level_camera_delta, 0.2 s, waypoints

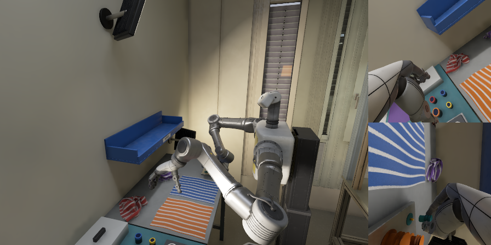R 162 763 1419, -11 67 73, -99 -4 -11, 5, tips 16 36 134, 17 66 135, 7 48 68, -11 46 60. L -81 517 782, 0 100 0, 95 0 -32, 104, tips 9 10 133, 25 -112 135, 7 -113 135, -11 -113 131. Base. Camera 831, 0 28 96, 100 1 0

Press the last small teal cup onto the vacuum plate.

R503505503500500500495t499510497i501490496m500500500r500499500 L500500500500500500500 B500500500
